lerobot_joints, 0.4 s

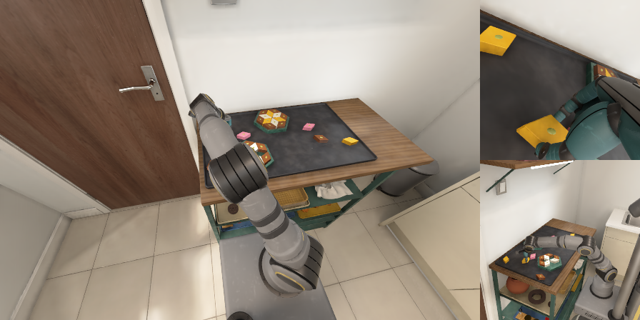R joints -50 34 -41 79 -14 57 69, 570 105 46, 0 -1 -100, 70 -71 0, 18, tips 13 17 104, 13 59 105, 6 37 59. Torso joints 381. Base. Camera 15 145 528, 62 -12 -77, -19 -98 0
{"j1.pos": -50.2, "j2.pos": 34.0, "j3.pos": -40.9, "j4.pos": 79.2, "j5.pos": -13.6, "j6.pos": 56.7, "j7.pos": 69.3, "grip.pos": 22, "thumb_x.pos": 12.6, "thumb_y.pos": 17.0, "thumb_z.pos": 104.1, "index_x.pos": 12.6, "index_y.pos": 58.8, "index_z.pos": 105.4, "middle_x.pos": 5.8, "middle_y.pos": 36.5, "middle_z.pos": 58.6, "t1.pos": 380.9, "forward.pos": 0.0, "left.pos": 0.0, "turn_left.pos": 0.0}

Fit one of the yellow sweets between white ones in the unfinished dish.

{"j1.pos": -58.4, "j2.pos": 28.0, "j3.pos": -49.1, "j4.pos": 86.0, "j5.pos": -17.2, "j6.pos": 70.6, "j7.pos": 88.1, "grip.pos": 4, "thumb_x.pos": 12.6, "thumb_y.pos": 21.5, "thumb_z.pos": 103.5, "index_x.pos": 13.1, "index_y.pos": 53.9, "index_z.pos": 104.6, "middle_x.pos": 5.8, "middle_y.pos": 36.5, "middle_z.pos": 57.1, "t1.pos": 380.9, "forward.pos": 0.0, "left.pos": 0.1, "turn_left.pos": 0.0}
